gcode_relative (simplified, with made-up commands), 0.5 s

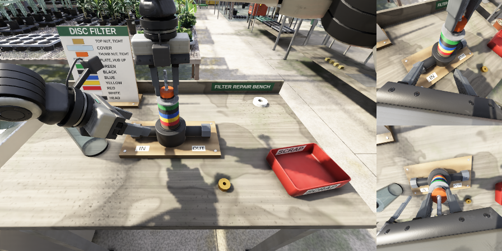R 468 54 187, 0 0 -100, 8 -100 0, 33. L 409 131 129, 50 -49 -71, -70 -71 0, 75. Base. Head 0 43. Camera 123 0 391, 73 0 -69, 0 -100 0

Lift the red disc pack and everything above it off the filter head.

T1 G91 G1 X0.0 Y0.2 Z1.4 A-0.2 B0.1 C60.0 S24.5
